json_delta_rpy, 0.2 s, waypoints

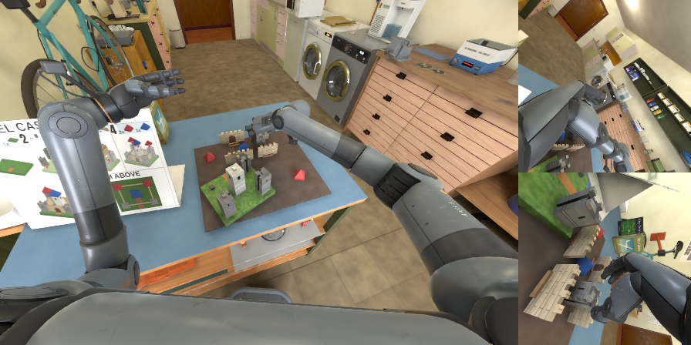R 729 33 114, 64 9 -76, -13 99 0, 57, tips 17 10 123, 27 84 124, 6 84 124, -13 40 66. L 549 240 394, 27 -96 3, -95 -26 15, 96, tips 17 13 122, 29 -106 123, 6 -107 125, -18 -107 121. Base. Head 3 52. Camera 126 5 591, 62 4 -78, 6 -100 0

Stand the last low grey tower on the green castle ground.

{"right": {"position": {"x": -0.3, "y": -0.7, "z": -0.7}, "rotation": {"roll": 0.1, "pitch": 0.0, "yaw": -0.1}, "thumb": {"thumb_x": 0.1, "thumb_y": 0.0, "thumb_z": 0.0}, "index": {"index_x": 0.4, "index_y": 0.1, "index_z": 0.0}, "middle": {"middle_x": 0.0, "middle_y": 1.0, "middle_z": 0.0}, "ring": {"ring_x": -0.1, "ring_y": 0.3, "ring_z": -0.2}}, "left": {"position": {"x": -0.3, "y": -0.4, "z": 0.2}}}
